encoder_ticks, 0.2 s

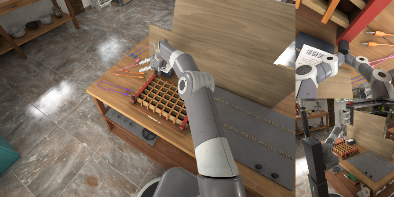R joints -32 71 16 42 -33 52 -87, 752 531 132, 33 26 -91, -48 88 8, 0, tips 0 -12 176, 30 123 158, 0 8 178, -30 123 159. Torso joints 832. Base. Camera 4 192 872, 52 29 -81, 48 -88 0
1688,2853,2232,2523,1675,2638,1063,0,0,-12,176,30,123,158,0,8,178,-30,123,159,832,0,0,2048

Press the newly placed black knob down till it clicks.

1686,2869,2231,2515,1675,2630,1065,0,0,8,166,30,116,164,0,-21,161,-30,115,165,832,0,0,2048
